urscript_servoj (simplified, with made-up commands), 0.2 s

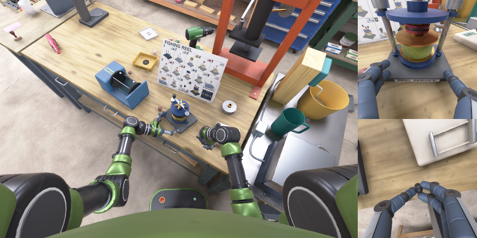R joints -5 -19 113 30 -67 130, 384 -144 956, 0 0 -100, -64 -77 0, 4, tips 0 -10 144, 12 14 146, -12 7 144. L joints 1 5 66 66 -88 -6, 527 32 934, 56 -70 -45, -80 -60 -7, 109, tips 0 63 145, 12 -63 147, -12 -63 146. Torso joints 816. Base. Camera 92 -2 1802, 46 -1 -89, -2 -100 0
right: servoj([-0.0867, -0.3241, 1.9721, 0.5202, -1.1679, 2.2648])
right: rq_move(247)
right: set_thumb([0.000, -0.010, 0.144])
right: set_index([0.012, 0.014, 0.146])
right: set_middle([-0.012, 0.007, 0.144])
left: servoj([0.0246, 0.0831, 1.1493, 1.1556, -1.5429, -0.1021])
left: rq_move(34)
left: set_thumb([0.000, 0.063, 0.145])
left: set_index([0.012, -0.063, 0.147])
left: set_middle([-0.012, -0.063, 0.146])
set_torso([0.816])
set_base([0.000, 0.000, 0.0000])

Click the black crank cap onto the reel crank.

right: servoj([-0.1248, -0.1759, 2.0228, 0.5654, -1.4279, 2.2156])
right: rq_move(255)
right: set_thumb([0.000, -0.005, 0.142])
right: set_index([0.012, 0.005, 0.143])
left: servoj([0.0198, 0.0830, 1.1323, 1.1356, -1.5253, -0.1047])
left: set_thumb([0.000, 0.064, 0.145])
left: set_index([0.012, -0.063, 0.146])
set_torso([0.815])
set_base([0.000, 0.000, -0.0001])
